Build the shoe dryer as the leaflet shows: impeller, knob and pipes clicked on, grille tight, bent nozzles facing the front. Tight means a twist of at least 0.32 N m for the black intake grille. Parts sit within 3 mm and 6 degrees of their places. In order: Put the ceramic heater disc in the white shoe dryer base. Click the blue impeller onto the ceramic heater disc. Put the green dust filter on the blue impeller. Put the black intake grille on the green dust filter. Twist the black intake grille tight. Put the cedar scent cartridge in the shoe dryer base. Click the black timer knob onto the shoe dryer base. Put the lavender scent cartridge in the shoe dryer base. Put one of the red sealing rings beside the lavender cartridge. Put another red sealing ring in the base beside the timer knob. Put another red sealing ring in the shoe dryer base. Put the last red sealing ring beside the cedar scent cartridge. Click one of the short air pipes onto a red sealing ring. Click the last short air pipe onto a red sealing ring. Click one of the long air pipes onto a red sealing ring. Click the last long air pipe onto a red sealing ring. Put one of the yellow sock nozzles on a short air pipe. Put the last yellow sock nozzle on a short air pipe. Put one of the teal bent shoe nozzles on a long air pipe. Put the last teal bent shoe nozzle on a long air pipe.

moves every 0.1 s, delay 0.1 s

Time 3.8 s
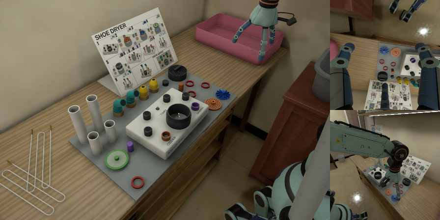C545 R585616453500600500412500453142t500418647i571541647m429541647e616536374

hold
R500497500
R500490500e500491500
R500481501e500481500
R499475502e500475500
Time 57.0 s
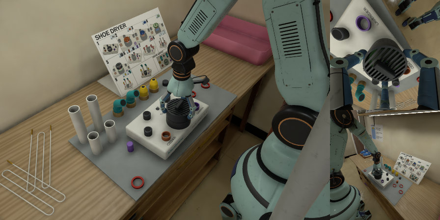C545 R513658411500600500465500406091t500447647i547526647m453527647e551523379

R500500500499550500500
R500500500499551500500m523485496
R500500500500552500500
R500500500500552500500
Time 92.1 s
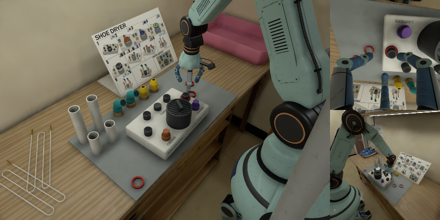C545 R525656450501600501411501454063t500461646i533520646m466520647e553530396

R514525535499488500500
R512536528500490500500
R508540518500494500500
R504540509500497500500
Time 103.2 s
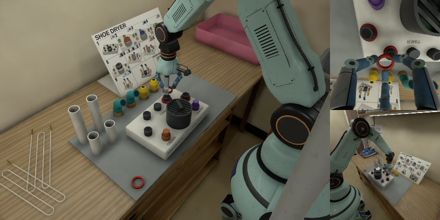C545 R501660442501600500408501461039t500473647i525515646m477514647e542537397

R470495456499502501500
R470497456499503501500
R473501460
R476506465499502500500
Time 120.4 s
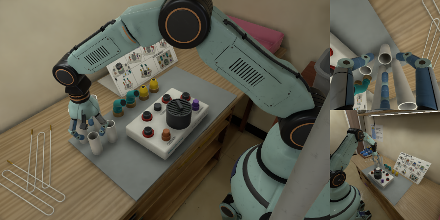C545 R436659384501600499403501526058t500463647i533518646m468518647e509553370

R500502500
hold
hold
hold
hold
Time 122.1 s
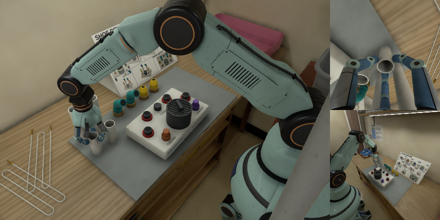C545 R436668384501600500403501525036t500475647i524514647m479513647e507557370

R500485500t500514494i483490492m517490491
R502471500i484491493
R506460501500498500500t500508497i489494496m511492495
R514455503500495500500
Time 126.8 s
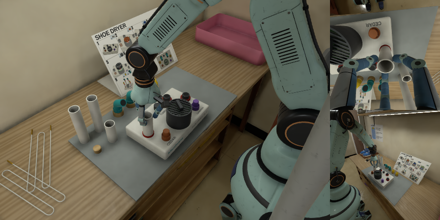C545 R484652395501600500403501474039t500473646i525515646m477513647e540526372

R498476500500501500500m493504500
R492471501500503500500
R479478502501506501500
R467491503501510502500
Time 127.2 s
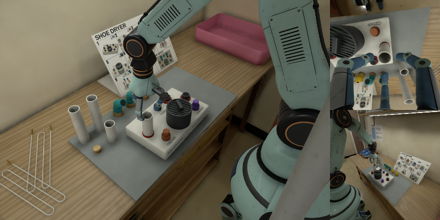C545 R482642395500600500403500476058t500463646i532519646m468518647e544524370

R457505505500514503500
R454515506500515503500
R454523505501514503500
R457528504501513503500
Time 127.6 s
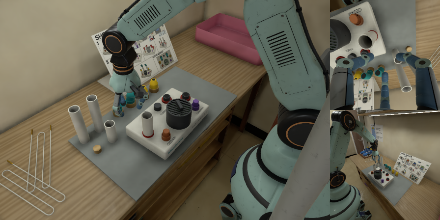C545 R465642397498600501400498495058t500463646i532519646m468518647e534530372

R465532504500511503500
R476532503500508503500
R487526502
R495517501501502502500
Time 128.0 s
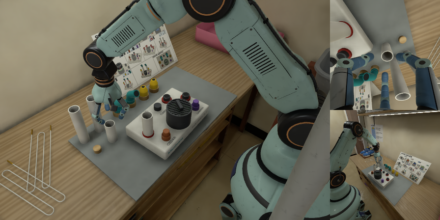C545 R450656398495600502401495511058t500463646i532519646m468518647e520542375

R499509500
R500504499
R500502500
hold
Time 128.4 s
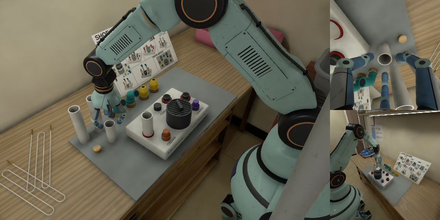C545 R448661399494600503401493513058t500463646i532519646m468518647e518544376

R500500500
hold
R500501500t500505500i496498500m505497500
R500509500499500500500
R499517500499499499500
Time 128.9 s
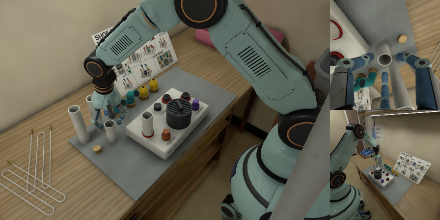C545 R448661399493600503401493513054t500465646i531518646m470517647e518545376

R499517501t500505500i497498500m505497499
R500513500500500500500i497498500m505497499
R501506500t500504500i497498500m505497500
Rt500504500i497498500
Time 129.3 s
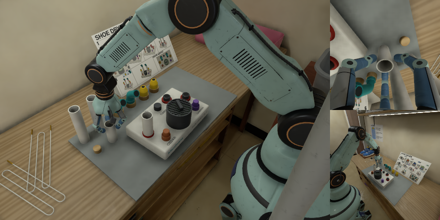C545 R448668399494600502401494513043t500471646i527516646m476514646e515548377

R500500500t500504500i497498500m503498500
Rt500504500i497498500m504498500
Rt500505500i497498500m504497500
Rt500501500i501500500m501500500
R500499500t500505498i494497498m506496497
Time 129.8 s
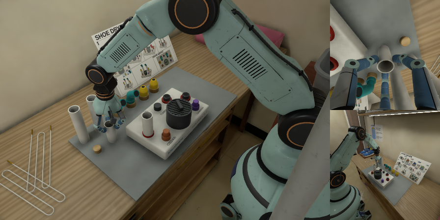C545 R448668399494600502401494513036t500475647i524514646m478513647e515548377

R500494500t500509496i488493495m513492494
R500486500t500513494i483490492m517490491
R503473502i484491493
R508462505500498500500t500508497i490494496m511494495
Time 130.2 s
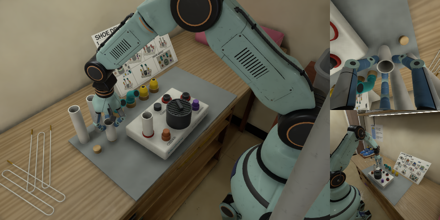C545 R448663399494600502401494513033t500476646i522513646m480512646e516547376

R519462511500496500500
R529468518500494499500i489494496m511493495
R536474523499493499500i490494496m511494495
R540481525499492500500t500509496i488493495m512493494
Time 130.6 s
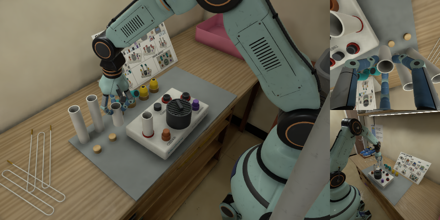C545 R458648405494600501400494505033t500476646i523513646m479512646e527537376

R542487526500492500500t500511495i487492494m514492493
R543490526501491499500t500512495i485491493m516491492
R543493526500491499500
R543495526500491499500
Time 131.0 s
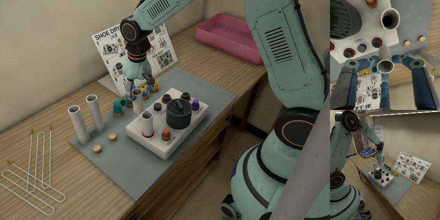C545 R476642416493600500401493492033t500476646i522513646m480512646e539529378

R544496528500491499500t500510496i488493495m513493494
R543497527500491499500t500511496i486492494m515492493
R543499527500492499500t500512496i485491494
R543500527501492499500
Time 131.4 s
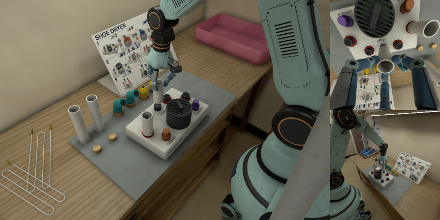C545 R496641428493600499402493479033t500476646i522513646m480512646e549525381

R544500527501491500500t500512495
R543502526500491499500
R538505523500492499500
R531508520500494499500
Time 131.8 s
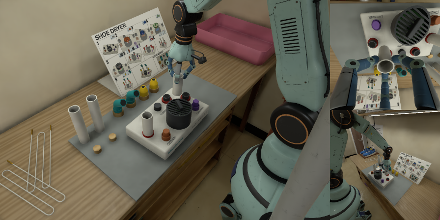C545 R514641439493600498406493467033t500476646i522513646m480512646e556523384

R519508513501496499500t500510496i488492494m513493494
R509508506t500508497i490493495m511493495
R504505502i490494496m511494495
R501503500
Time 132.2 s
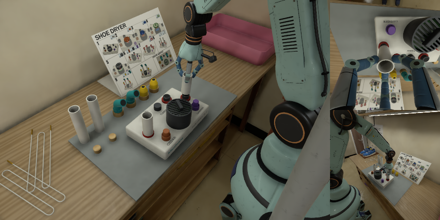C545 R522645444494600498408494462033t500476646i523513646m480512646e558524388

R500501500
hold
hold
R499501500499500499500
R499504500
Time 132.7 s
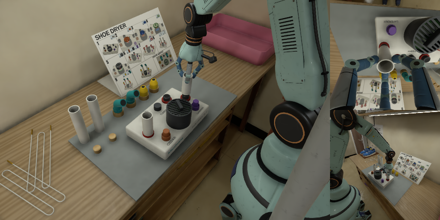C545 R522645444494600498408494462033t500476646i523513646m480512646e558525388

R499508500499499499500
R499511500
R500513500500500500500
R500514500
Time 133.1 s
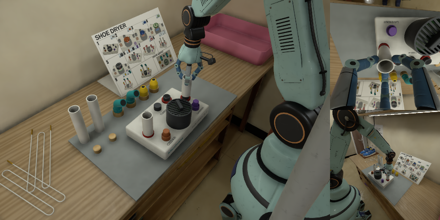C545 R522648444496600497408495461033t500476646i523513646m480512646e556526391

R500511500
R500506500
Rt500510496i488493495m512494495
Rt500511496i487492494m513492494
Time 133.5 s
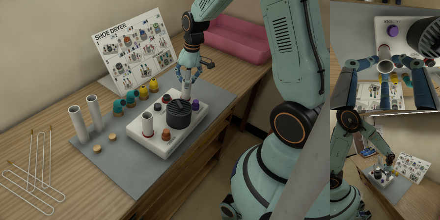C545 R522652444495600497408495461033t500476646i523513646m480512646e555528393

Rt500512495i485491493m515491493
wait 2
R500500500
R500498500
R500498500
Rt500508497i490494496m510494496
Rt500509496i489493495m512493495
Rt500511496i487492494m514492494
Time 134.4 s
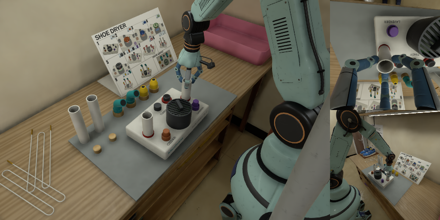C545 R522652444495600497408495461034t500475646i523513646m479512646e555528392

Rt500509497i489494496m511494496
R500500500t500503499i496498499m504498499
Rt500499500i501501500m499501500
Rt500497500i503502500m497502500
R500498500t500495500i504503500m496503500
R500492500t500489500i510506500m489506500
R500486499t500491500i507504500m491505500
R498476497
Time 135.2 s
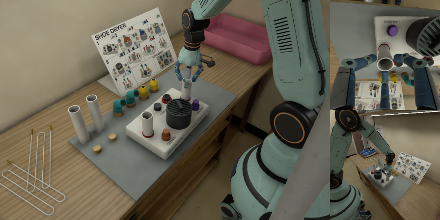C545 R522649444495600497408495461050t500467646i529517646m473516647e556527391

R493469493
R483469484
R472476475500500499500
R464484471
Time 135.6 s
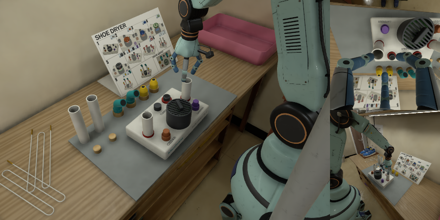C545 R517637439495600497408495461057t500463646i532519646m468518646e558523384

R460491470
R459496471500500500500
R457499473500500499500
R456500476
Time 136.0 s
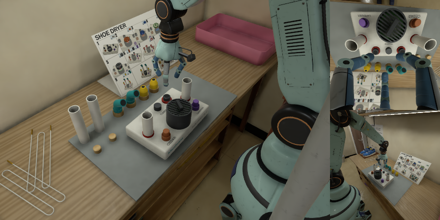C545 R499634426497600498408497461058t500463646i532519646m468518646e555522378

R454500478
R453500480500500500500
R452500482
R451501485500500500500
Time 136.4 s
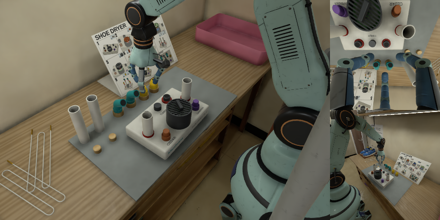C545 R479633417499600499408499461058t500463646i532519646m468518646e545526377

R451502489
R450502492500500500500
R449502494
R449504496
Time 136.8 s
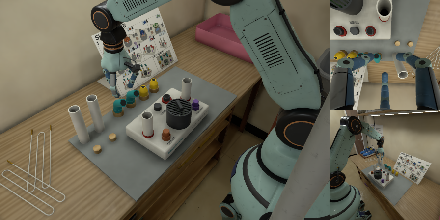C545 R457634412500600499408500462058t500463646i532519646m468518646e531534378

R451506498500500500500
R456508501
R464510502
R479511501501500501500
